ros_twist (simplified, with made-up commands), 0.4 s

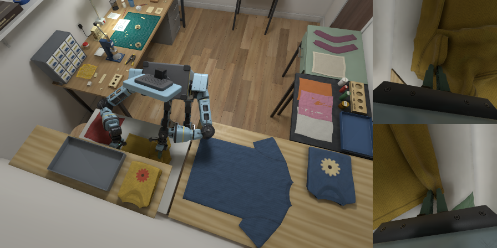R 635 -305 38, 61 -1 -79, 78 -14 61, 10. L 596 18 42, 62 -14 -77, -77 5 -64, 9. Base. Camera 948 386 1382, -43 -15 -89, -18 98 -7

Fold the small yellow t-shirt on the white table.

right_twist: {linear: {x: -0.005, y: -0.001, z: 0.006}, angular: {x: 0.00, y: 0.00, z: 0.00}}
right_gripper: {position: 0.026}
left_twist: {linear: {x: -0.006, y: 0.001, z: 0.003}, angular: {x: 0.00, y: 0.00, z: 0.00}}
left_gripper: {position: 0.026}
cmd_vel: {linear: {x: 0.000, y: 0.000}, angular: {z: 0.000}}
